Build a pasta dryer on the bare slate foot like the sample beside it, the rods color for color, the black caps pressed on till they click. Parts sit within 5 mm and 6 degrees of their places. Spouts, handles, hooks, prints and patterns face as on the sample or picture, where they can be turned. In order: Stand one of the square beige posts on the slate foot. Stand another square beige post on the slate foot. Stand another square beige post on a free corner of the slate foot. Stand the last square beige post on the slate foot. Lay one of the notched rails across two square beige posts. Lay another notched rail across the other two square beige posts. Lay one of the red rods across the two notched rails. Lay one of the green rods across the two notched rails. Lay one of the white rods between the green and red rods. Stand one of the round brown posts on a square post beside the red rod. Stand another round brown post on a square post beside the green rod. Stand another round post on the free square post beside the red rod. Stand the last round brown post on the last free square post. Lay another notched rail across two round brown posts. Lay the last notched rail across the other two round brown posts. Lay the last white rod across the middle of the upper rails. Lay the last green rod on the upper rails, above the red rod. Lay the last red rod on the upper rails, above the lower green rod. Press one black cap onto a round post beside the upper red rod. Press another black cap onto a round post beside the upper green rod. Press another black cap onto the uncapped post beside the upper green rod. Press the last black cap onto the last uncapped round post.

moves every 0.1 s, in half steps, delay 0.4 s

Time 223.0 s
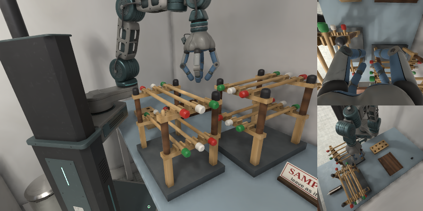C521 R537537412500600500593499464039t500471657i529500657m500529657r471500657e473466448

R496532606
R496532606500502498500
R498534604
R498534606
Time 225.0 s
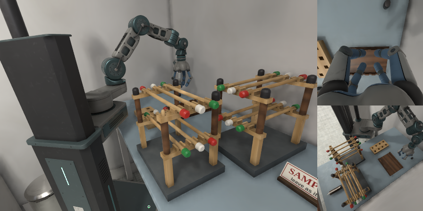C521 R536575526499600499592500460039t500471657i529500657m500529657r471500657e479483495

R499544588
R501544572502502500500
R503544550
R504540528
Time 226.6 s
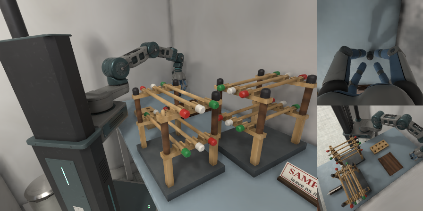C521 R535600563500600500591500459034t500474657i526500657m500527657r473500657e487513514

R500502500t500504500i496500500m500496500r504500500
R500500500t500504500i496500500m500496500r504500500
R500490498t500504500m500496500r504500500
R500474498t500499500i496500500m500501500r505500500
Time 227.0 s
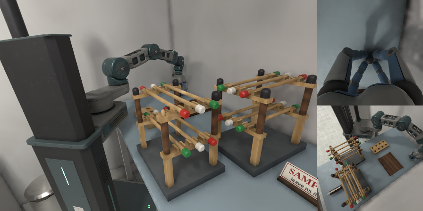C521 R535603563500600500591500458025t500478657i522500657m500522657r477500657e487515515

R502448494t500504498i494500497m500493497r507500497
R502428486t500513493i481500490m500480489r519500489
R506414470t500521488i471500481m500469481r529500481
R509408454t500521487i469500479m500468479r531500479
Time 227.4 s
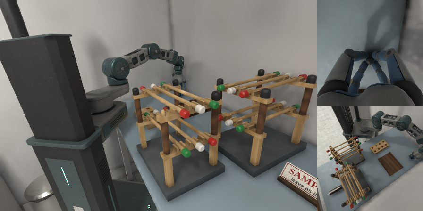C521 R535601563500600500591500459021t500481658i520500658m500521658r480500658e487513514

R513412438t500520488e485436462
R513420424498498500500t500519489i470500480
R513432414
R515440406
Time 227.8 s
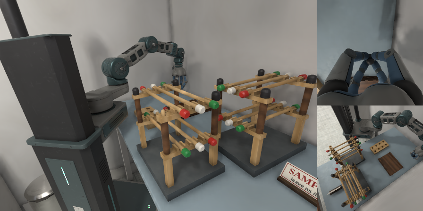C521 R537583557500600501591500458017t500483656i518500656m500518657r482500656e485500509

R515448400
R514454398
R512458398498498502500
R512460396
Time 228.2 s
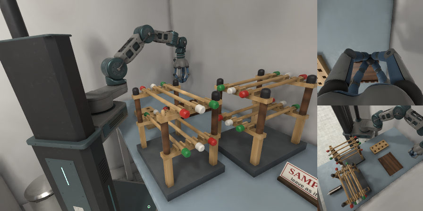C521 R539568539501600500591500459016t500483656i518500656m500518657r482500656e481487499

R510464394
R508466394
R506468394500498500500
R502470392
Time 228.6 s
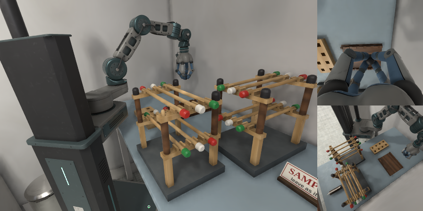C521 R542558517500600500592500460016t500483656i518500656m500518657r482500656e478477487

R500470392
R498472394
R496474392
R494474392
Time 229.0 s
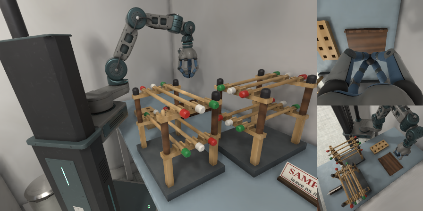C521 R543551493500600501592500461016t500483656i518500656m500518657r482500656e474471476

R492474392498498502500
R490476392
R488478392
R484478394
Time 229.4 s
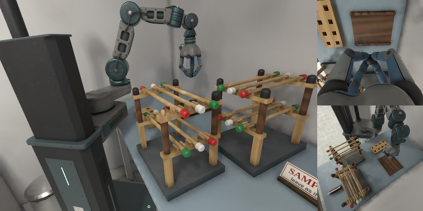C521 R542545470500600501592500461016t500483656i518500656m500518657r482500656e471467467

R482478394500498500500
R480478394
R478480394
R476482394498500500500
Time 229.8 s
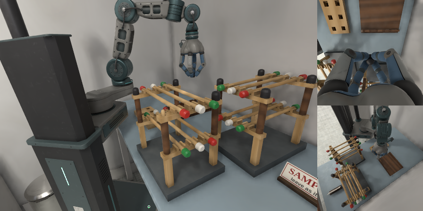C521 R539540446500600500593500462016t500483656i518500656m500518657r482500656e469465459

R474482394
R472482394
R468482396500498500500
R466484395
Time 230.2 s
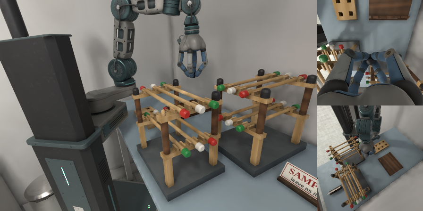C521 R534536423500600500593500463016t500483656i518500656m500518657r482500656e468464452

R464484395
R464486397
R462488397498498502500t500518490
R458490399
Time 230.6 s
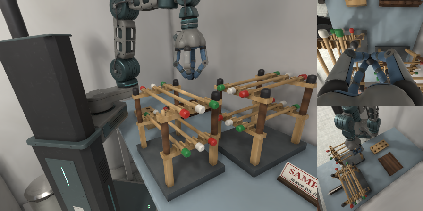C521 R527532400501600501593500464016t500483656i518500656m500518657r482500656e469464444

R456490399
R454492399
R451496401500500500500
R451500403
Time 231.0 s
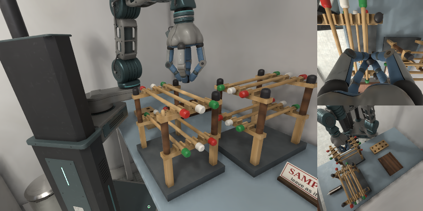C521 R518529378500600500594500465016t500483656i518500656m500518656r482500656e472464433

R453504411e507516442
R459510423498498500500
R467516443
R477520460
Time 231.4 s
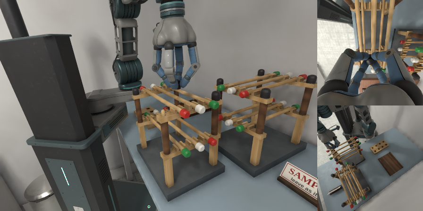C521 R508528356500600500594500465016t500483656i518500656m500518656r482500656e473466419

R488518480
R496512494
R500506500500500500500
hold
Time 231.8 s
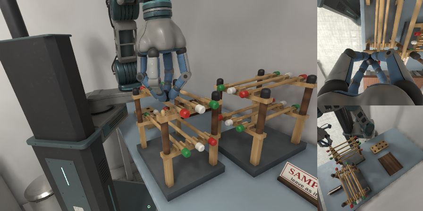C521 R500531343500600500594500466016t500483656i518500656m500518656r482500656e474469410

R500500500
hold
hold
R500504500
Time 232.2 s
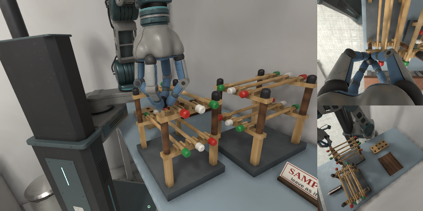C521 R500533342500600500594500466016t500483656i518500656m500518656r482500656e474469409

R500510500
R500518500
R500524500
R500528502
R500530502
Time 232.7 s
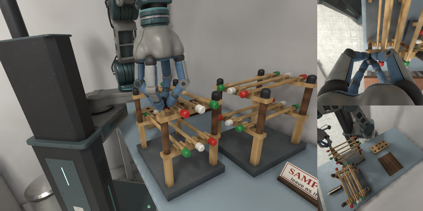C521 R500534342500600500594500466016t500483656i518500656m500518656r482500656e474469409

R500528500
R500534502
R502532502t500519489
R502528502
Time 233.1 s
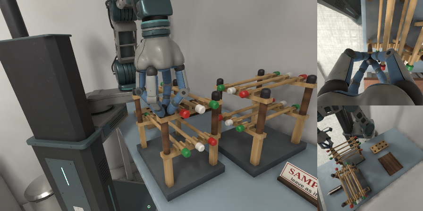C521 R500539342500600500594500466016t500483656i517500656m500518656r483500656e474469409

hold
hold
R502516502t500510495i484500492m500484492r516500492
R502506502t500500501i500500501m500500501r500500501
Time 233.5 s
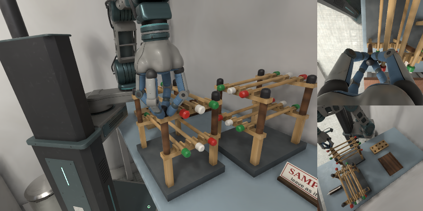C521 R500540342501600499594499466016t500483656i517500656m500518656r483500656e474469410

R502502500t500498500i502500500m500502500r498500500
R500500500t500496500i504500500m500504500r496500500
R500490500t500489500i511500500m500511500r489500500
R500478502t500484500i516500500m500516500r484500500
R498462502t500487501i513500501m500513501r487500501
R494452506t500494501i507500501m500507501r493500501
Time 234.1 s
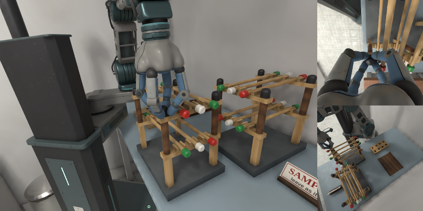C521 R500539342500600500594500466020t500481656i520500657m500520657r480500657e474470409

R482448520
R467452538
R459458549
R457464549
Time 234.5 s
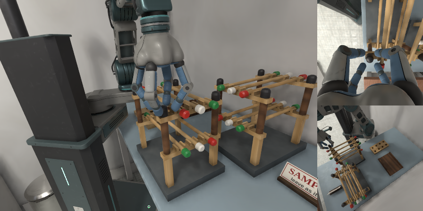C521 R499533342500600500594500466049t500466657i533500657m500534657r466500657e473468410

R463474541
R471484534
R482494522
R490500512
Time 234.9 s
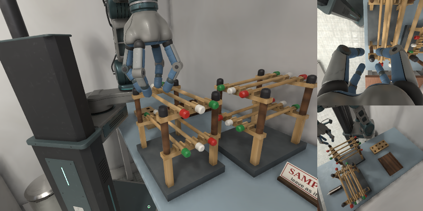C521 R492524351500600499594500466050t500466657i534500658m500535658r465500658e469465420

hold
hold
hold
hold
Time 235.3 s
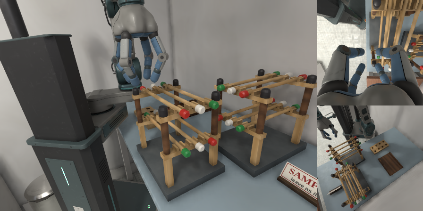C521 R487521357500600500594500466050t500466657i534500658m500535658r465500658e466464426

hold
hold
hold
hold
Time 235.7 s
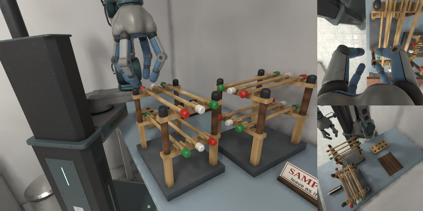C521 R487521357500600500594500466050t500466657i534500658m500535658r465500658e466464426

hold
hold
hold
hold
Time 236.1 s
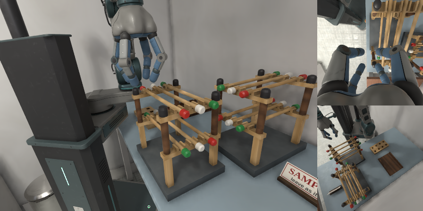C521 R487521357500600500594500466050t500466657i534500658m500535658r465500658e466464426

done
